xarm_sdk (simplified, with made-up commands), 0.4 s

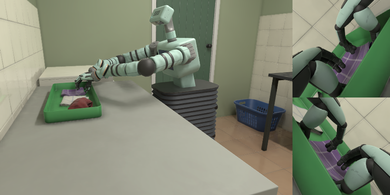R 709 -41 31, 37 17 -91, 83 38 41, 36, tips 12 14 104, 18 63 105, 3 63 106. L 709 29 31, 37 -18 -91, -83 39 -41, 37, tips 13 -14 104, 18 -63 105, 3 -63 105. Base. Camera 756 1362 346, -31 -91 -28, -94 33 0
right.set_servo_cartesian([709.2, -40.9, 31.3, 156.0, -0.2, 114.7])
right.set_gripper_position(384)
right.move_thumb(12.5, 14.4, 104.4)
right.move_index(17.6, 63.4, 105.2)
right.move_middle(3.5, 63.5, 105.5)
left.set_servo_cartesian([708.8, 28.8, 30.6, -155.9, -0.1, -115.1])
left.set_gripper_position(389)
left.move_thumb(12.5, -13.7, 104.0)
left.move_index(17.7, -63.3, 105.1)
left.move_middle(3.4, -63.0, 105.0)
base.move(0.0, 0.0, 0.0)

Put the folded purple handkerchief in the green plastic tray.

right.set_servo_cartesian([692.3, -41.2, 87.0, 163.1, -0.1, 114.6])
right.set_gripper_position(376)
right.move_thumb(12.5, 15.4, 104.5)
right.move_index(17.5, 64.1, 105.1)
right.move_middle(3.3, 64.4, 106.4)
left.set_servo_cartesian([692.5, 29.2, 86.2, -163.3, 0.0, -115.1])
left.set_gripper_position(371)
left.move_thumb(12.5, -15.8, 104.0)
left.move_index(17.8, -63.6, 105.4)
left.move_middle(3.5, -63.2, 105.1)
base.move(0.2, 0.1, 0.0)
